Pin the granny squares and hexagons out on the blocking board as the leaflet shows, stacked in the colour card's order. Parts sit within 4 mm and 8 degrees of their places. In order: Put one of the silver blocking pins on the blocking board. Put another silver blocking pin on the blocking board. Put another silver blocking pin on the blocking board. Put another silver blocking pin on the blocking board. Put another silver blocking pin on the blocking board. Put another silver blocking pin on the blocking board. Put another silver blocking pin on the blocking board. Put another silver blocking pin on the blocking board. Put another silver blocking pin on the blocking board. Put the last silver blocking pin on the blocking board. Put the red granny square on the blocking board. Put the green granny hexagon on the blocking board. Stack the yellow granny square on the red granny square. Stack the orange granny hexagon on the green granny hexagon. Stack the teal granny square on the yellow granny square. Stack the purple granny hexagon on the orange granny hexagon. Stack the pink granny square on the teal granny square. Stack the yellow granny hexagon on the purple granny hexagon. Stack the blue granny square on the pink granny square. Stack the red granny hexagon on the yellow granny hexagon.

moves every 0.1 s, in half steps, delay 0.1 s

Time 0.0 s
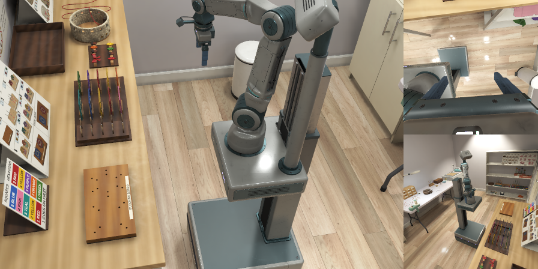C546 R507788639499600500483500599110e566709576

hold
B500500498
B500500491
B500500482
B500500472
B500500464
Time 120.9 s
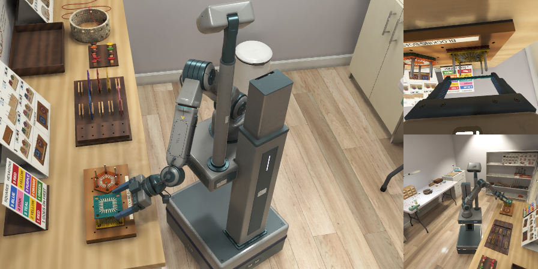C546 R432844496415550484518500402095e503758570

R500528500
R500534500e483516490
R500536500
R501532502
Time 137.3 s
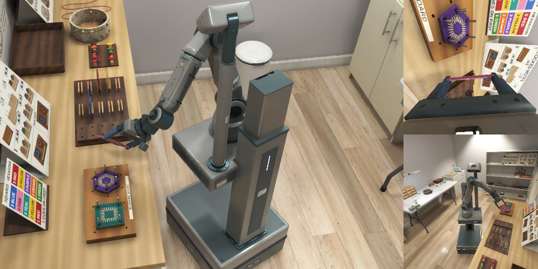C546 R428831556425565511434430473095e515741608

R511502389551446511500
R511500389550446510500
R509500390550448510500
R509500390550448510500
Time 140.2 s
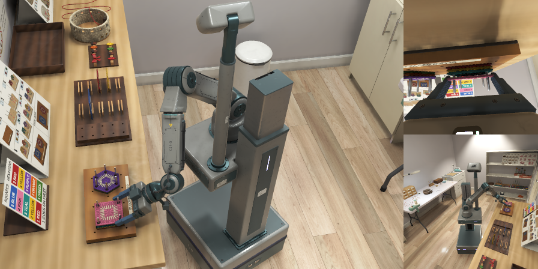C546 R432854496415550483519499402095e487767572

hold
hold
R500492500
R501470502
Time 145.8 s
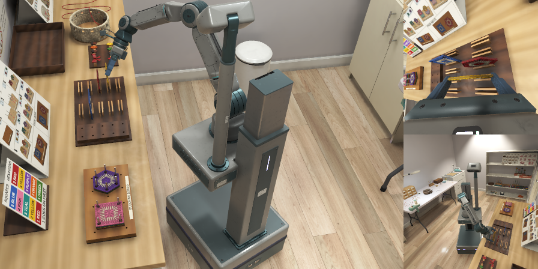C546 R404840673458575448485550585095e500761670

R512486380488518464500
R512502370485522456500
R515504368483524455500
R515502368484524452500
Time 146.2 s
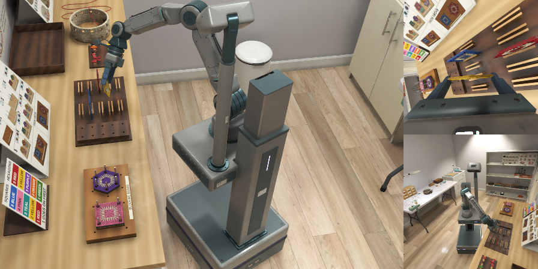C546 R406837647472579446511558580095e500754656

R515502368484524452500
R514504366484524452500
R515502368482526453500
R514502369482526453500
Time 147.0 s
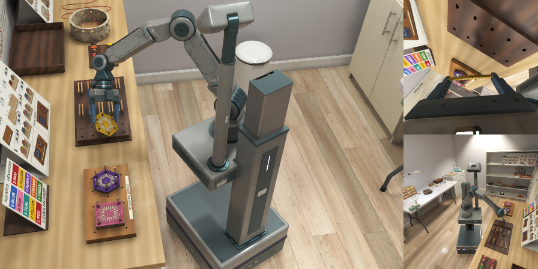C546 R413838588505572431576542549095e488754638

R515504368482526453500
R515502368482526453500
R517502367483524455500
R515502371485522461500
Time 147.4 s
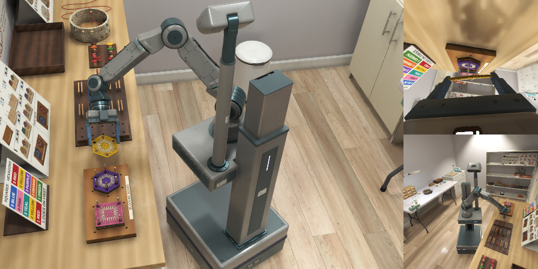C546 R416839559514559420594516529095e480758631

R515504381488518471500
R510516417494510485500
R505526454
R501518482
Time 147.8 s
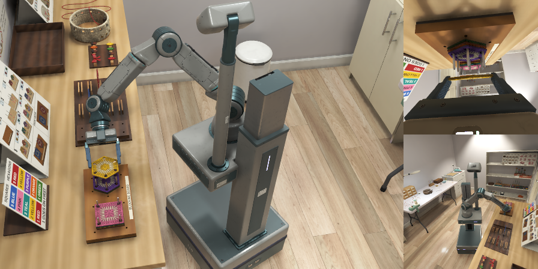C546 R419842537516550415598500519095e474763623

R502506496500500500500
hold
R498500501
R498502501
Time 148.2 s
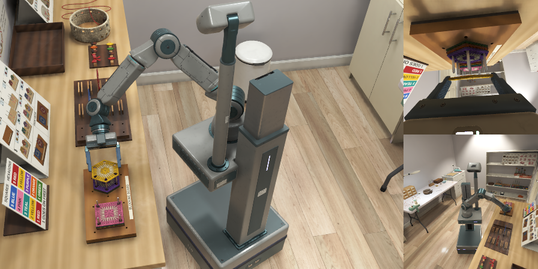C546 R419843535516550415598500519095e472764622

R500506500
R500510503498500501500
R501518502
R500526500
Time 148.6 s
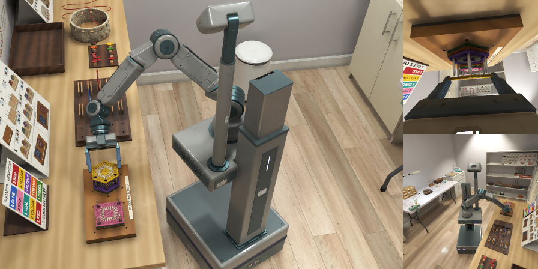C546 R419845536516550415598501519095e471765623

R500530500
R500530500
R500526500
R502522499
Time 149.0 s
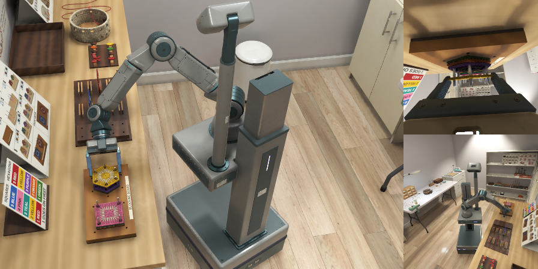C546 R419851536516550415598500519095e468768623

R500514500
R500506500
hold
hold
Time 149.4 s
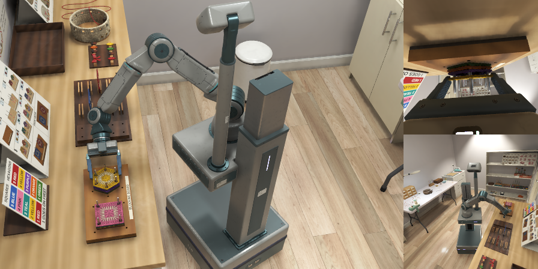C546 R419854536516550415598501519095e467770623

R501500502500500500515
hold
R500500500
Re504496492
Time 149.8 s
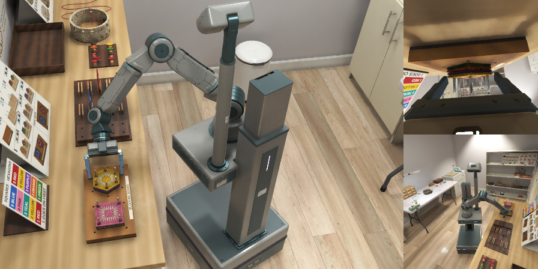C546 R419854536516550415598501519110e467770623

R499488506501500502500
R497464520502498503500
R491444544510488513500
R481434575521474531500
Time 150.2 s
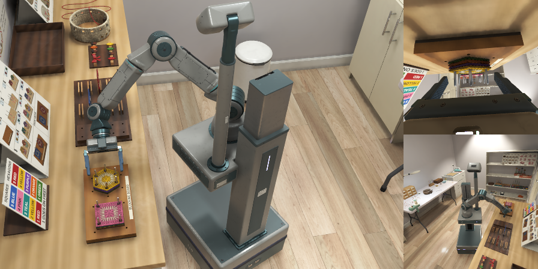C546 R418849539516551416598503520110e469767623

R472442599531462544500
R467464615536456551500
R463484623537454552500
R463490626537454552500
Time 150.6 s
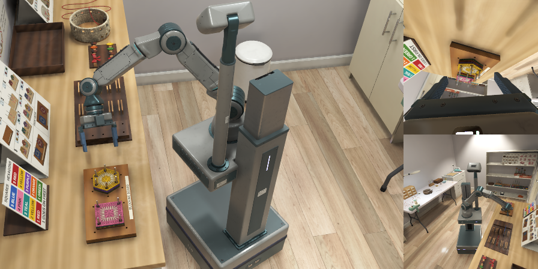C546 R412839561516574435583525549110e478759623

R463492626537454552500
R463492626537454552500
R461492627537454552500
R463490626538454554500
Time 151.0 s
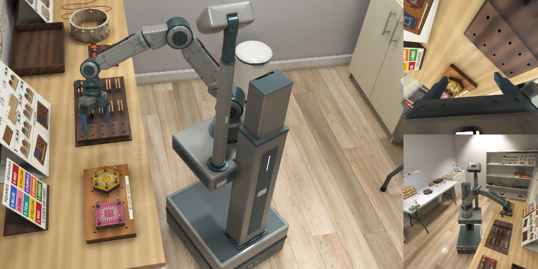C546 R404837588500592461548534581110e484754625

R463490626538454554500
R463492626537454552500
R463492626537454552500
R463492623536456551500
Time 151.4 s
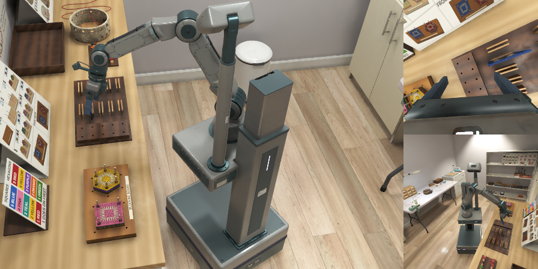C546 R396835615472594483506520598110e493749629

R470500603529466541500
R479518569517480525500
R490522533507490512500
R497512512
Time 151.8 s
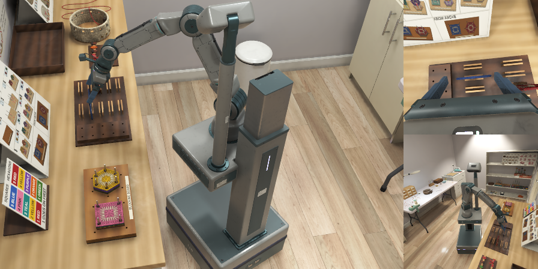C546 R390836634452587490482501598110e498748636

hold
hold
hold
hold
R500510500
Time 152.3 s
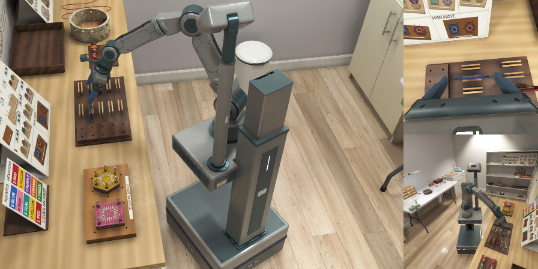C546 R390837635451587490481500598110e498748637

R500522500501500502500
R500532500
R500536500
R500532500
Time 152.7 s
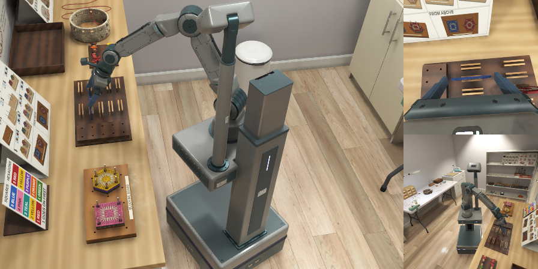C546 R390842635450586491481500598110e496749638

R500522500
R500512500
R501506502500500500460
R501504502500500500460
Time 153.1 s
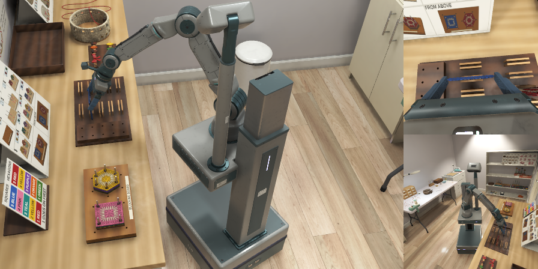C546 R389847635450586491481500598110e494750638

R502500499500500500460
R500500500500500500490
R500496500500500500490
R500474500500500500490
R500448497
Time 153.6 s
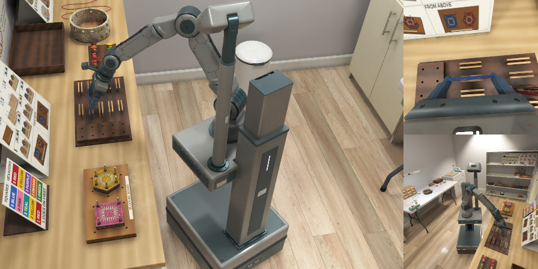C546 R390847635450586491481500598095e494750639

R505418486506494501500
R509406468514486502500
R520434430529472505500
R528472398542458509500
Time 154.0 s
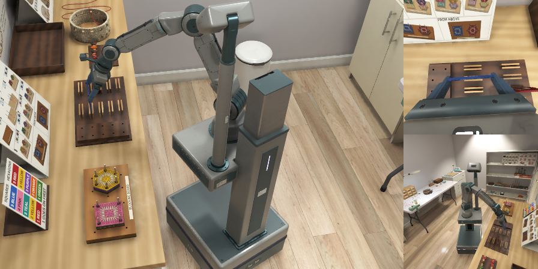C546 R391831631450586492476495597095e501746634

R532496383549450508500
R535504383552448509500
R535506383550448510500
R536506382550448510500
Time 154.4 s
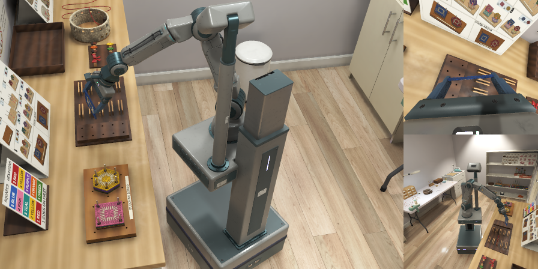C546 R397828607445584504447462575095e508742621

R536508382550448510500
R537508384552448509500
R537508387553448510500
R535508388551448511500
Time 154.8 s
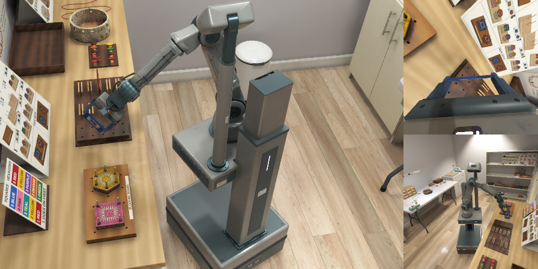C546 R405830582436576512429436530095e510742611

R535508388550448510500
R537510389550448510500
R535510391550448510500
R535510391550446510500
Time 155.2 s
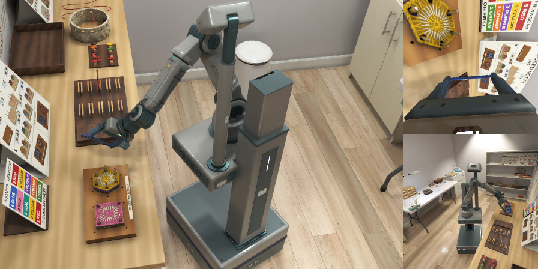C546 R413832557426566512433430476095e507744603

R535508393552446509500
R536508395551448511500
R535508393551448511500
R533508395550448510500e491522449
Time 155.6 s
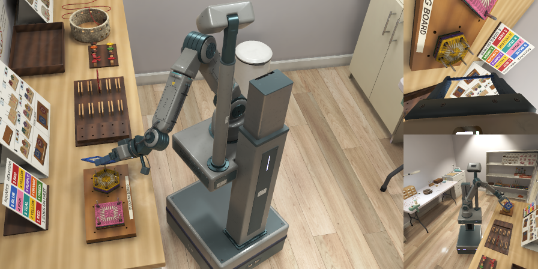C546 R421834534418557505458445428095e503748593

R533506397550448510500
R531506399550448510500
R529512400547450509500
R527520407543456507500
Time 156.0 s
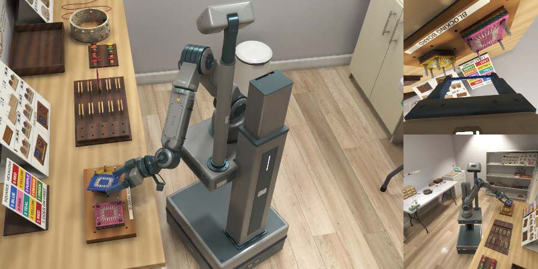C546 R428835511414551493495477403095e501753582

R520534437528470504500
R510542470512486503500
R501528492
hold
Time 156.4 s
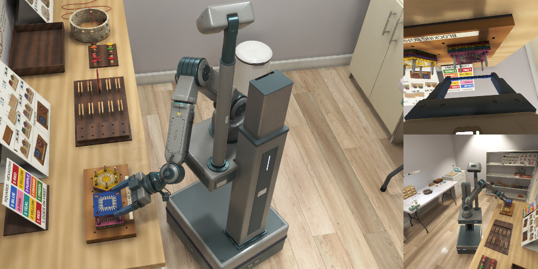C546 R432842497415550485518500402095e498759573

hold
hold
R501504502
R501510502498500501500
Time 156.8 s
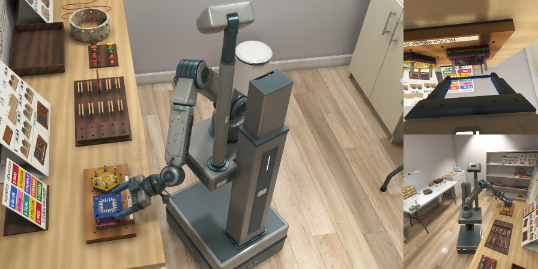C546 R432843496415550484518500402095e498760573

R498520501
R498528501
R500532500
R501532502
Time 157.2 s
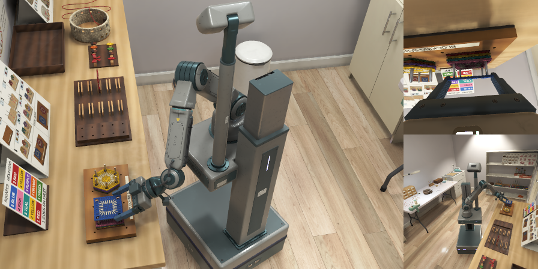C546 R432847496414549484518499402095e497761571

R501524502
R500510500
hold
hold
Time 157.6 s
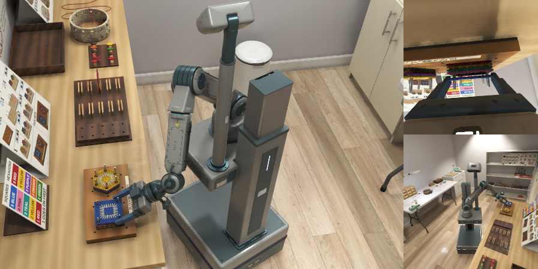C546 R432852497414549484518499402095e495764569

R501500502500500500515
hold
R500500500
hold
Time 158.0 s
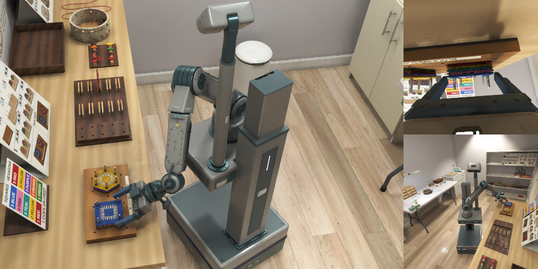C546 R432852497414549484518499402110e495764569

R500496500
R501474502
R499450508499500498500
R492430539492506496500
R483428573484518492500
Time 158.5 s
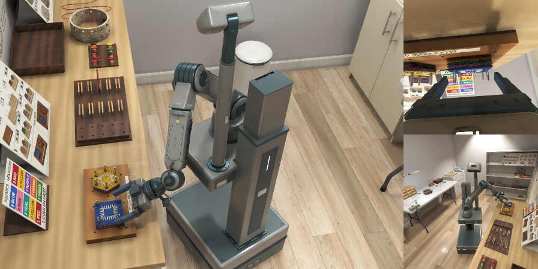C546 R432847497415549484518499402110e497761572

R479450604472532486500
R475478622460544480500
R471492630453550478500
R471494630452552476500
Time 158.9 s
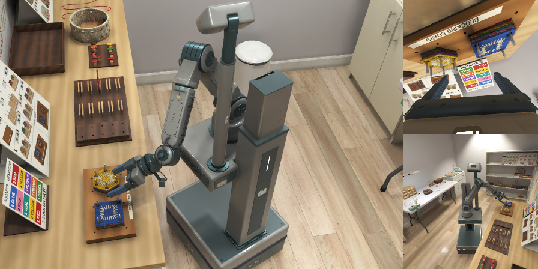C546 R428836518417555491495478403110e503750587

R474494628455552477500
R474494628455550477500
R474496628455550477500
R473494626455550477500
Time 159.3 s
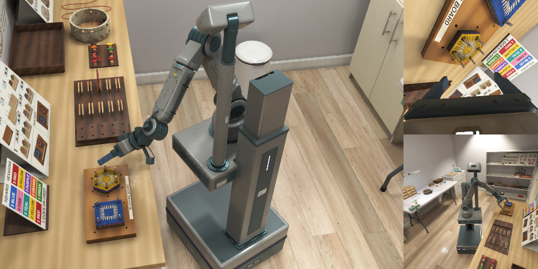C546 R422835546426568499455451426110e509743602

R473494623455550477500
R473494626456548478500
R474496625456548478500
R475496622454550479500
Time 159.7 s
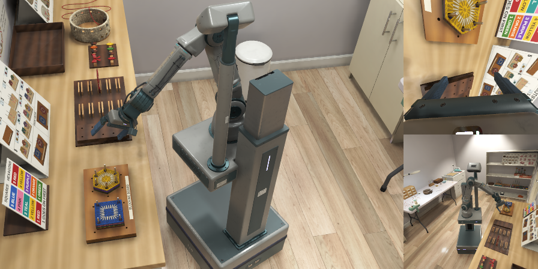C546 R416834573439579499425442467110e515740613

R473494621454550479500
R473494621455548477500
R473494621455548477500
R473496621454548479500
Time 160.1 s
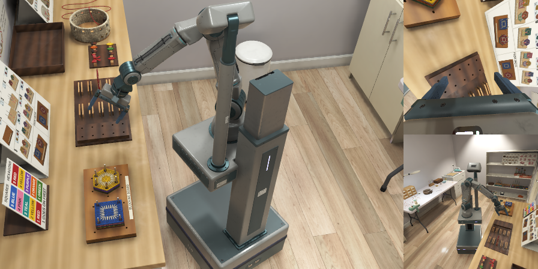C546 R410833600451586491414452516110e514740622

R473494621454548479500
R473494621456548478500e462520556
R473496621456546478500e459524559
R475496619454546479500
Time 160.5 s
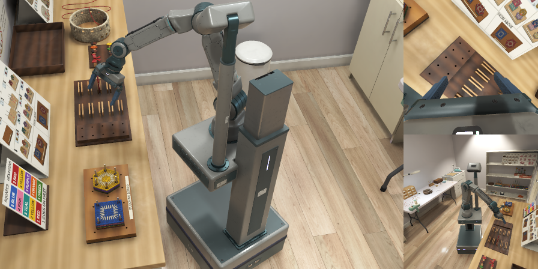C546 R404831627459588477422479559110e508743634

R475496622454548479500
R473494621456548478500
R472494622456548478500
R473500621456548478500
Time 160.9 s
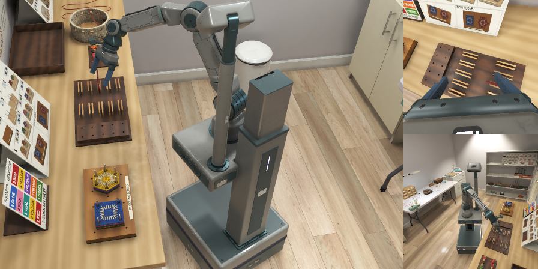C546 R398830653462584461448515584110e499751649

R476522611461542482500
R479546591468534484500
R487556555480522490500
R494550522492510496500
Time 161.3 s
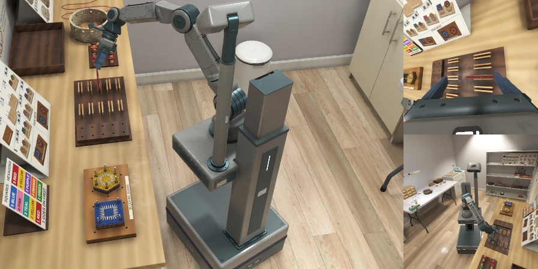C546 R393835677460576449479546586110e490765665

R500528503498504501500
hold
hold
hold
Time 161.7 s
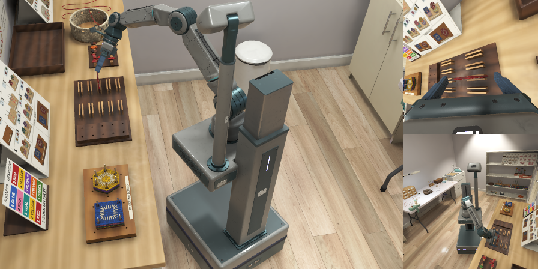C546 R392842680459575448484550585110e488768669

R500510493
R502522486
R503532480
R504536479
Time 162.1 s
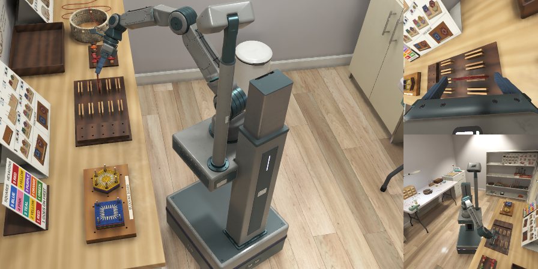C546 R392844679459575448484550585110e488768669

R504532482
R503522488
R502512493
R502506496500500500460
